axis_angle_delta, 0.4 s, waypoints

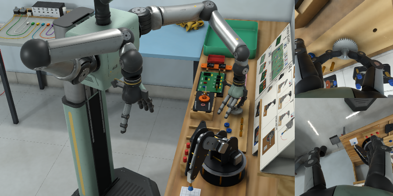R 400 -295 396, 1 -1 -100, 0 100 -1, 126, tips 0 -75 145, 23 74 147, 0 74 147, -23 74 147. L 519 398 30, -1 -6 -100, 33 94 -5, 13, tips 0 19 129, 23 -98 133, 0 -12 131, -23 -95 135. Camera 1134 -1301 1353, -46 68 -57, 84 54 -4

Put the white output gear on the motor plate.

right position: 0.0 0.0 0.0; index: 0.0 0.0 0.0; middle: 0.0 0.0 0.0
left position: -0.3 -0.1 4.2; rotation: -0.06 0.01 -1.00 0.7; gripper: 0.0; thumb: 0.0 -0.8 -0.4; index: 0.0 0.4 0.3; middle: 0.0 1.3 -0.6; ring: 0.0 -0.1 -0.1
